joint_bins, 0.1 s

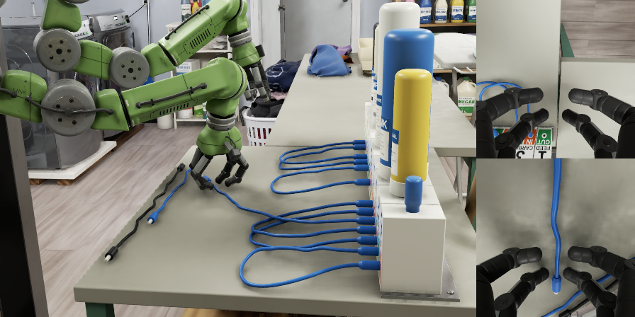R joints -27 -11 66 46 149 130 -53, 427 56 13, -17 22 -96, -81 -59 0, 26, tips 18 -21 130, 18 21 130, -18 17 146, -18 -17 146. L joints 32 -19 77 64 61 -137 -66, 484 399 134, 30 0 -96, 0 100 0, 26, tips 18 21 131, 18 -21 130, -18 -16 146, -18 16 146. Torso joints 674. Base. Camera 709 -1188 463, -17 94 -29, 98 17 -4

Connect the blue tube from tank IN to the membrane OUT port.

128 128 128 128 128 128 128 53 128 128 128 128 128 128 128 128 128 128 128 128 128 128 128 128 128 128 128 53 128 128 128 128 128 128 128 128 128 128 128 128 128 128 128 128
